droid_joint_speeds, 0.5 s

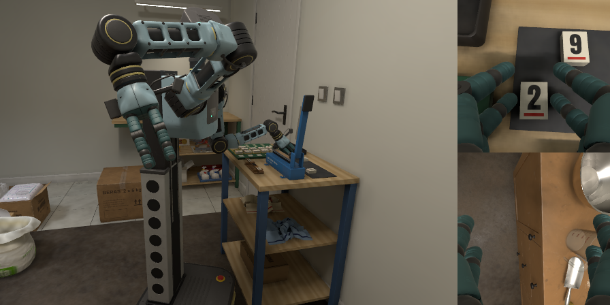R joints 126 25 72 101 -99 -94 -67, 165 -655 320, 40 -13 -91, 38 -88 30, 112, tips 19 -66 131, 19 66 131, -19 66 131, -19 -66 131. L joints -4 10 29 110 9 -70 94, 470 490 35, 58 30 -76, 46 -89 0, 36, tips 19 26 131, 19 -26 131, -19 -26 131, -19 26 131. Torso joints 719. Base. Camera 369 -1118 468, -16 95 -27, 99 17 2

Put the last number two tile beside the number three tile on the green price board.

[0.00, 0.00, 0.00, 0.00, 0.00, 0.00, 0.00, 0.00, 0.000, 0.000, 0.000, 0.000, 0.000, 0.000, 0.000, 0.000, 0.000, 0.000, 0.000, 0.000, 0.00, 0.00, 0.00, 0.00, 0.00, 0.00, 0.00, 0.80, 0.000, -0.019, -0.002, 0.000, 0.024, -0.004, 0.000, 0.024, -0.004, 0.000, -0.024, -0.004, 0.000, 0.000, 0.000, 0.000]
